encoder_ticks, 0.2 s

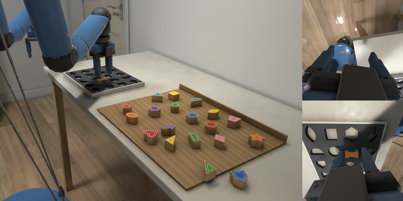R joints -32 9 101 0 -110 119, 425 4 73, 0 1 -100, -100 -6 0, 47. L joints 40 2 109 0 -111 20, 356 447 68, 0 0 -100, 87 -50 0, 94. Torso joints 710. Base. Camera -227 -974 462, 63 66 -41, 73 -68 2
1680,2156,3193,2050,799,3401,47,2504,2071,3288,2049,786,2277,94,710,0,0,2048

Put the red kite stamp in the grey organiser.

1722,2109,3256,2048,781,3128,47,2504,2071,3288,2049,786,2278,94,710,0,0,2048
